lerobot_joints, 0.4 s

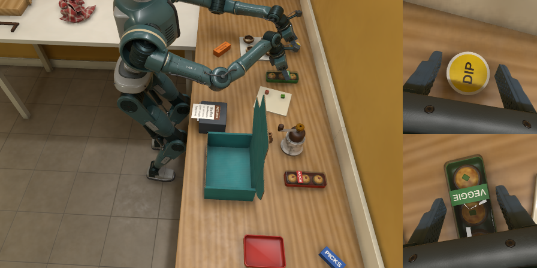R joints 68 6 -59 62 -144 81 45, 663 -48 48, 49 0 -87, -1 -100 0, 66. L joints 65 16 -51 53 -147 62 30, 740 178 44, 65 -1 -76, 0 -100 1, 71. Torso joints 389. Base. Camera 301 -1155 1054, -2 59 -81, 100 4 1
{"right_j1.pos": 68.0, "right_j2.pos": 6.3, "right_j3.pos": -59.1, "right_j4.pos": 61.5, "right_j5.pos": -144.5, "right_j6.pos": 81.2, "right_j7.pos": 45.1, "right_grip.pos": 60, "left_j1.pos": 65.5, "left_j2.pos": 15.6, "left_j3.pos": -50.9, "left_j4.pos": 53.1, "left_j5.pos": -146.8, "left_j6.pos": 62.4, "left_j7.pos": 29.6, "left_grip.pos": 64, "t1.pos": 388.6, "forward.pos": 0.0, "left.pos": 0.0, "turn_left.pos": 0.0}

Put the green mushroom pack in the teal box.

{"right_j1.pos": 66.7, "right_j2.pos": 5.9, "right_j3.pos": -59.8, "right_j4.pos": 60.2, "right_j5.pos": -145.2, "right_j6.pos": 79.0, "right_j7.pos": 45.2, "right_grip.pos": 53, "left_j1.pos": 64.7, "left_j2.pos": 15.0, "left_j3.pos": -52.1, "left_j4.pos": 50.7, "left_j5.pos": -146.7, "left_j6.pos": 59.4, "left_j7.pos": 29.6, "left_grip.pos": 57, "t1.pos": 388.6, "forward.pos": -0.1, "left.pos": -0.1, "turn_left.pos": 0.0}
